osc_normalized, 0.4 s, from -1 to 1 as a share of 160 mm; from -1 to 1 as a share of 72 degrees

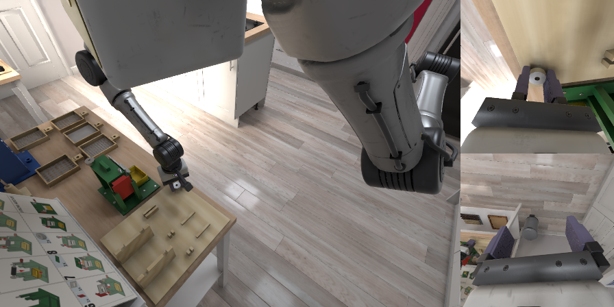R 575 -235 314, 3 7 -100, 52 -85 -4, 94. L 25 130 22, 0 0 -100, -100 10 0, 27. Base. Camera -111 -393 721, 41 56 -72, 82 -57 3

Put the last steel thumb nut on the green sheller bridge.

[0.000, 0.000, 0.000, 0.000, 0.000, 0.000, -1.00, 0.003, 0.003, 0.158, 0.000, 0.000, 0.083, 1.00, 0.000, 0.000, 0.000]
